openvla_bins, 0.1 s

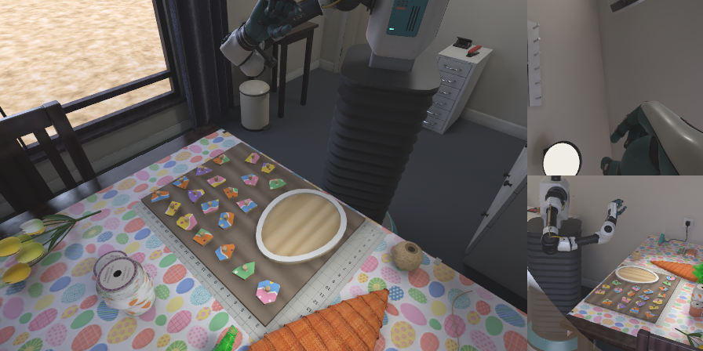R 61 -339 653, 36 48 -80, 53 -81 -25, 11, tips 15 28 124, 15 66 126, 6 43 74, -10 41 66, -21 40 59. Base. Camera 723, 0 -74 -67

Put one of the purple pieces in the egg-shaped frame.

105 155 145 162 157 101 30 128 128 128 128 128 128 128 128 128 128 128 128 128 128 128 128 128 128
